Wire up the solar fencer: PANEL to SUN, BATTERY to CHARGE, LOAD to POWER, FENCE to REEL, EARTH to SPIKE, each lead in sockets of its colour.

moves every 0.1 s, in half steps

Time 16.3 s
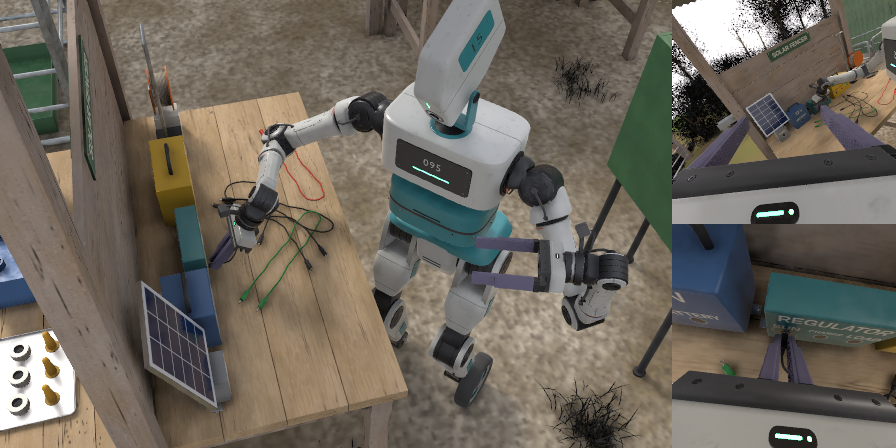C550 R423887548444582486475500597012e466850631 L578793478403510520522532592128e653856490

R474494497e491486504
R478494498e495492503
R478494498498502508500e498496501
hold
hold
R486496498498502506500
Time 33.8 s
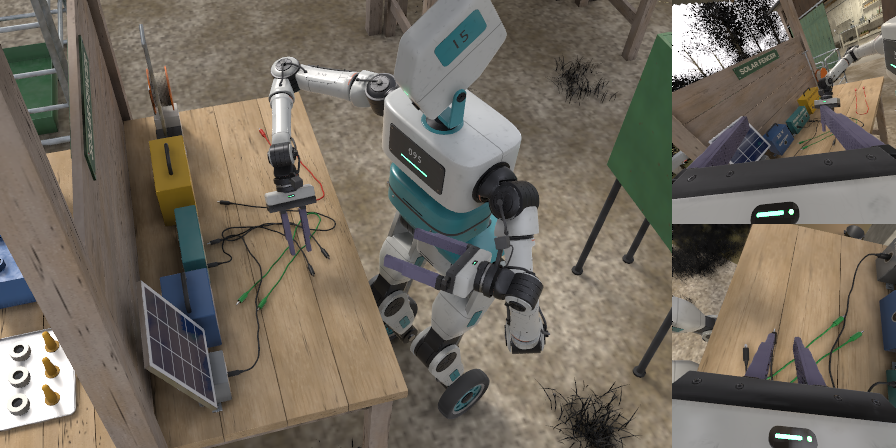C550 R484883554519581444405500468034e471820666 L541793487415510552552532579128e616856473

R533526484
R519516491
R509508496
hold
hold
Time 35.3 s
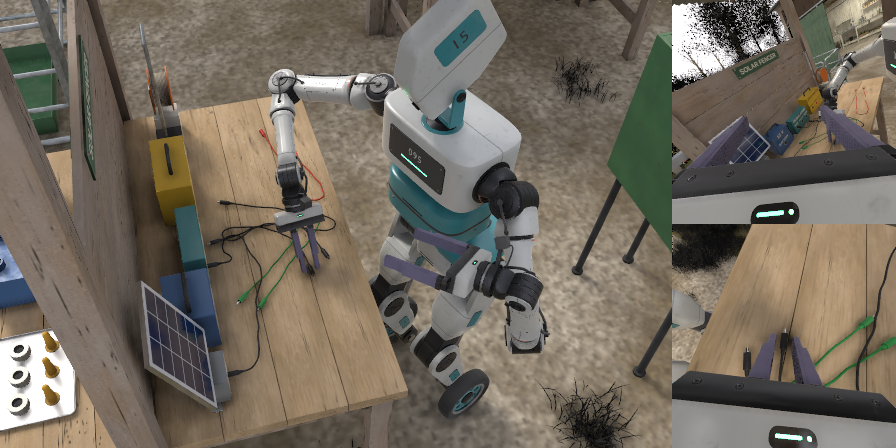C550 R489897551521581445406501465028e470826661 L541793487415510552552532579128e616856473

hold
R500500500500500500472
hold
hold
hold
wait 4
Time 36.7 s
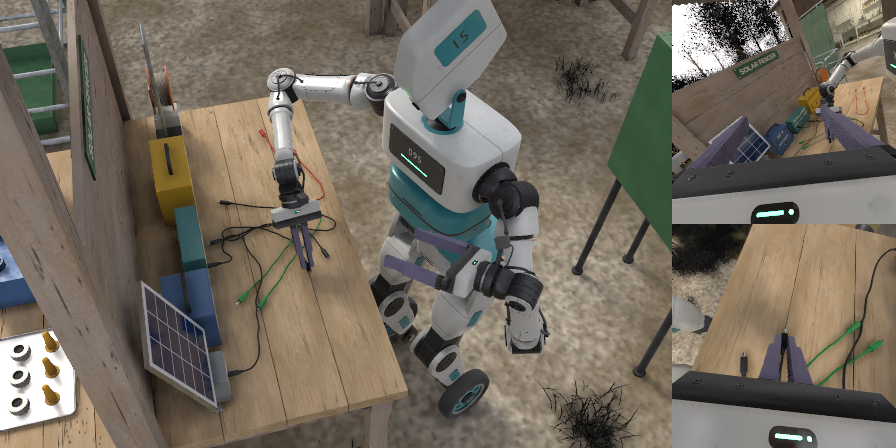C550 R487890548520581445406501467011e469824660 L541793487415510552552532579128e616856473

R462460463500532500500
R455476457500544500500
R450488454498552501500
R448494455499558502500e488510453
R447494457500560500500
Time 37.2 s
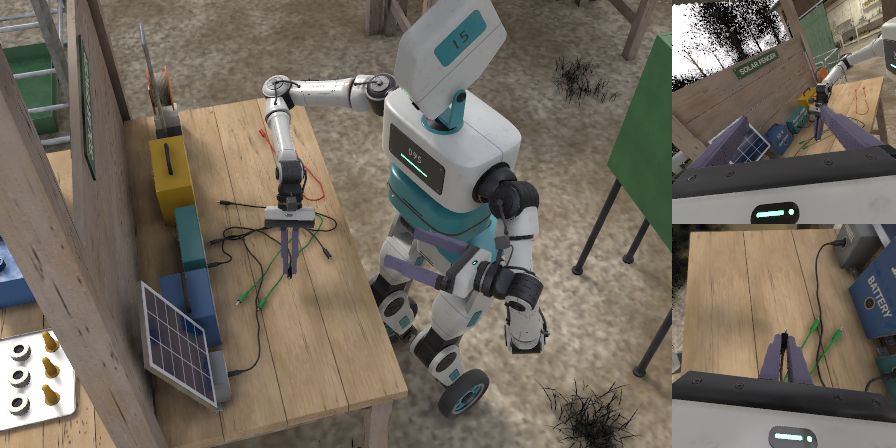C550 R474884537495581442400500508011e466824651 L541793487415510552552532579128e616856473

R445494457500562500500
R445496457499562502500
R447496459499560502500
R451496460500560500500
R450496462500560500500
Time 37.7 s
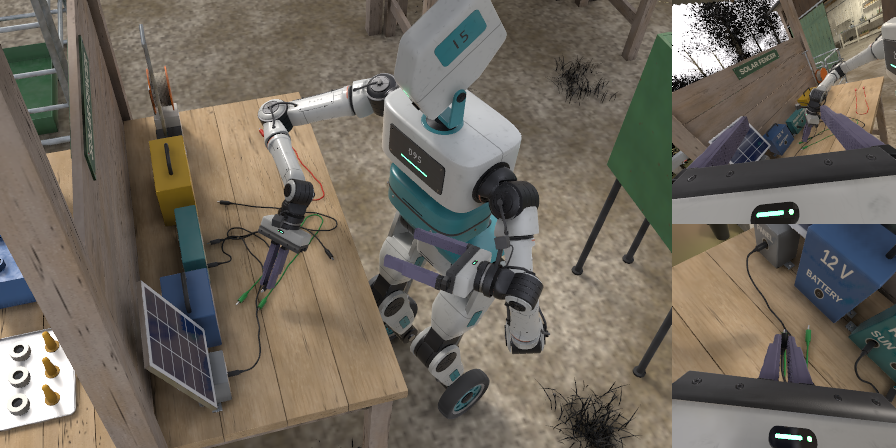C550 R460883526464581454421500561011e465830630 L541793487415510552552532579128e616856473

R450494462499560502500e511506404
R452496462499560502500e515498403
R453498465500556500500e523500407
R452504469500548500500e525502422
R453512473499536502500
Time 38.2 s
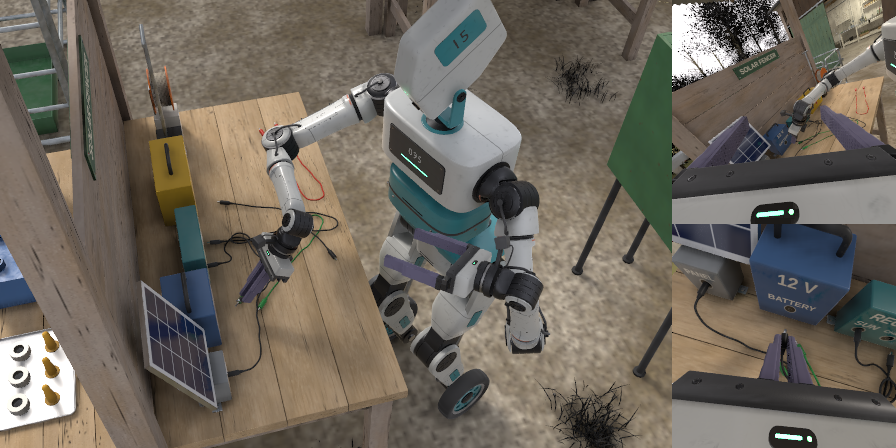C550 R446882516446581479463500593011e470831604 L541793487415510552552532579128e616856473

R458520480499522502500
R464522486498512499500
R473520491
R483514493
hold
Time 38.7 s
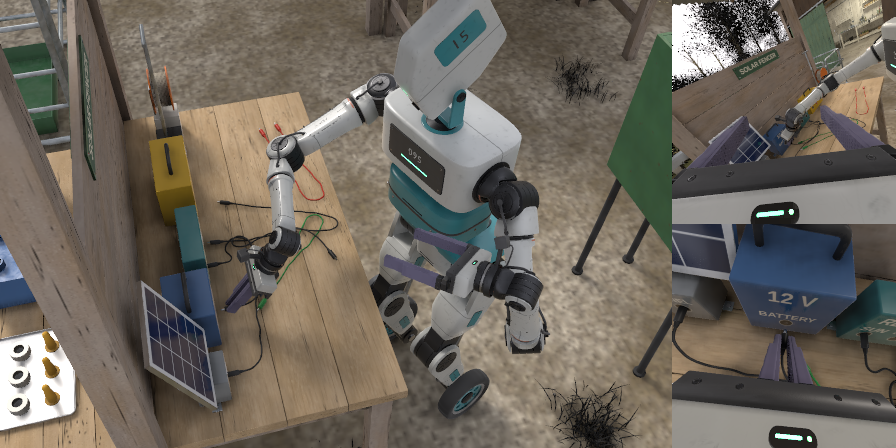C550 R438887512443581485474500597011e473832597 L541793487415510552552532579128e616856473

hold
hold
hold
R498500499
R494500498
R490500497
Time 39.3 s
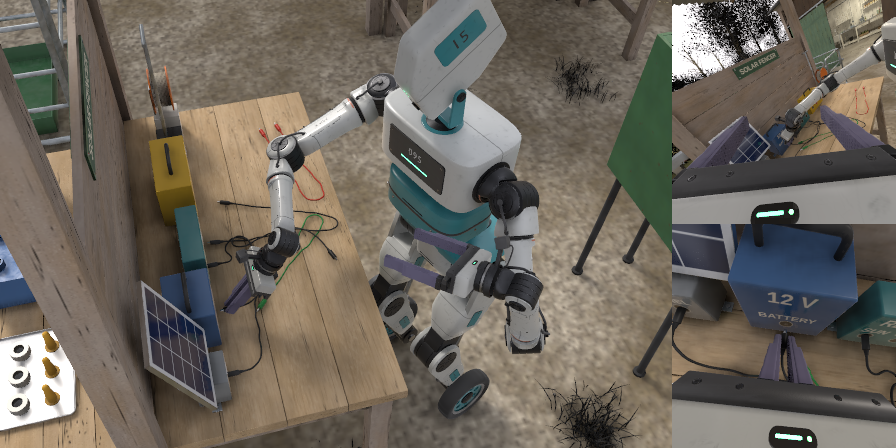C550 R437888512443581485474500596011e473832597 L541793487415510552552532579128e616856473

R490500497
R490500497
R490500497
R490500497
R492498498
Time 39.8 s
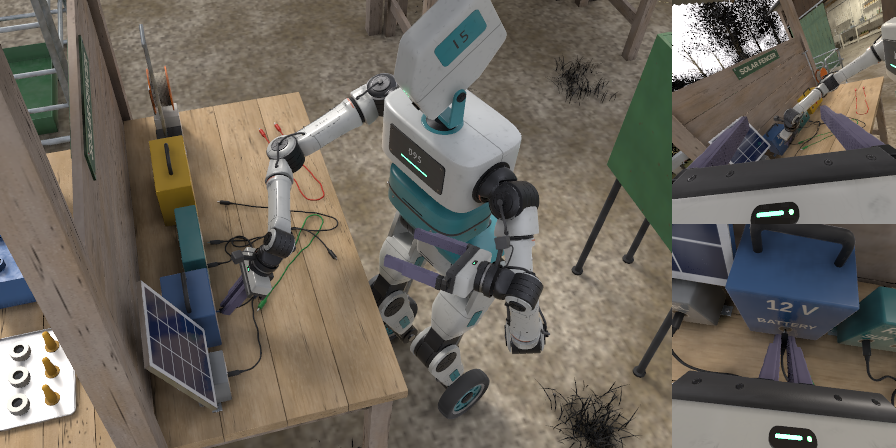C550 R435888511444581484473500596011e473831597 L541793487415510552552532579128e616856473

R490498499501502502500
R487498501
R485498500
R484498500
R481498501499502504500
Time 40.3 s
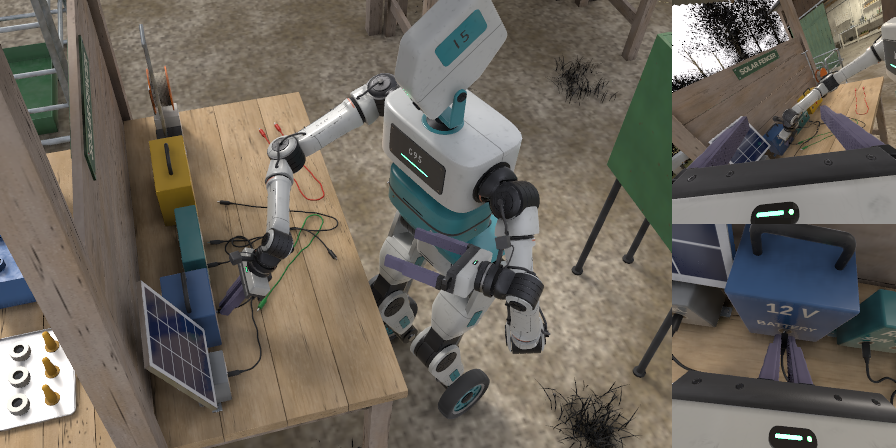C550 R434888511444581485474499596011e473831596 L541793487415510552552532579128e616856473

R477498500
R475496502
R473496501
R475496502498502506500
hold
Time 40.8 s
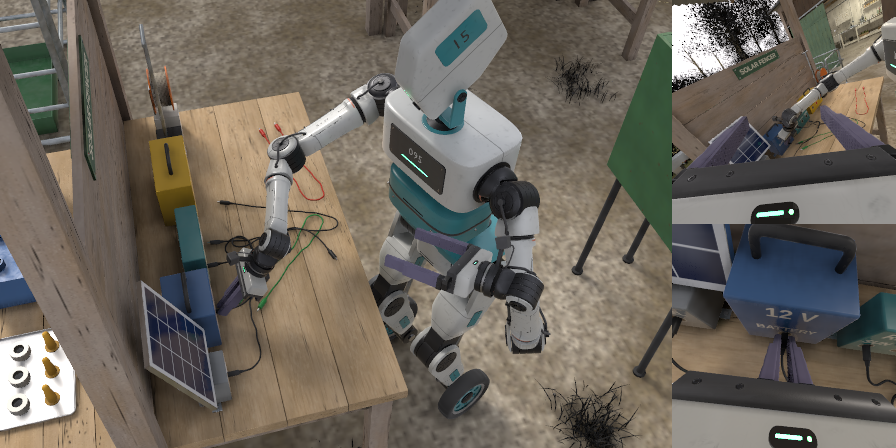C550 R433888511444582485474500596011e473831596 L541793487415510552552532579128e616856473

R477496502
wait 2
R485498502
R493498502499502504500
R496500501499500502500
R499500502500500500523
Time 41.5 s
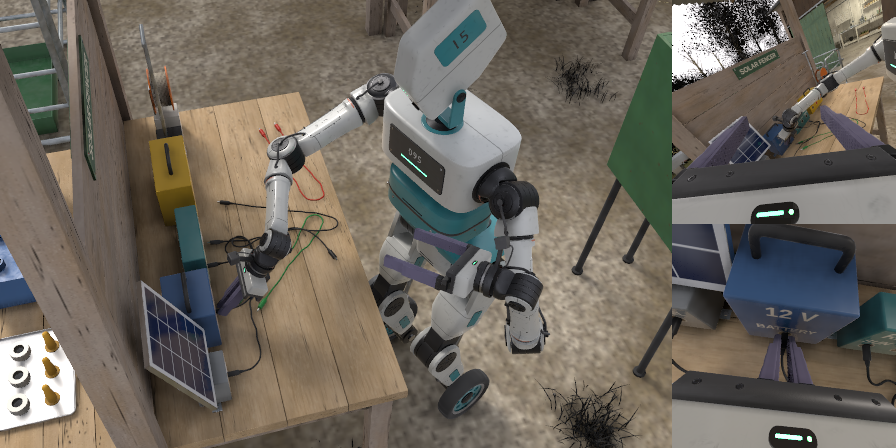C550 R433888511444581485474500596011e473831596 L541793487415510552552532579128e616856473

hold
hold
hold
hold
hold
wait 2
